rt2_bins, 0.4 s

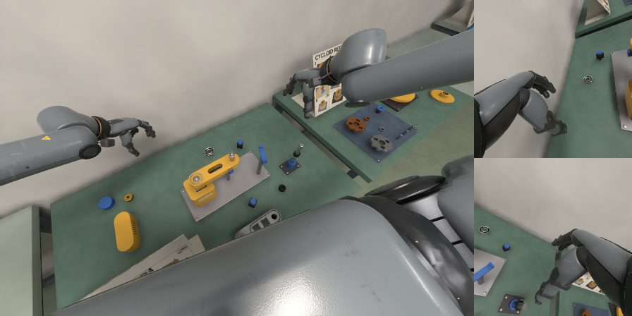R 463 -358 342, 0 0 -100, 100 0 0, 96, tips 17 -13 122, 29 106 123, 6 107 125, -13 40 67. L 569 167 230, -4 -8 -100, -78 62 -2, 69, tips 16 -4 124, 27 -89 125, 6 -89 125, -13 -40 66. Base. Camera 115 -23 713, 49 -18 -85, -34 -94 0

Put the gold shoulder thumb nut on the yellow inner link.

0 128 128 128 128 128 128 0 128 128 128 128 128 128 128 128 128 128 128 128 99 195 124 133 126 73 72 128 128 128 128 128 128 128 128 128 128 128 128 128 128 128
